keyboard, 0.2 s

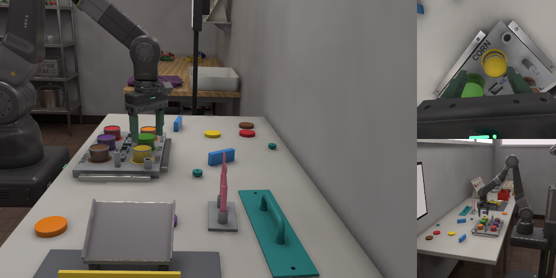R -156 314 916, 0 100 0, -66 0 -75, 74. Base. Camera 1268, 1 33 94, 100 -4 0

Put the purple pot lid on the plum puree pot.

> d12 f1 s46 z7
